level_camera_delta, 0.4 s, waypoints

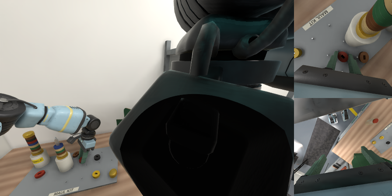R 56 150 88, 0 100 0, -93 0 36, 110. L -359 499 394, -26 91 -31, -76 0 65, 32. Base. Camera 523, 0 34 94, 100 0 0

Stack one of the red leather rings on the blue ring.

R500500500 L500467500500511500488
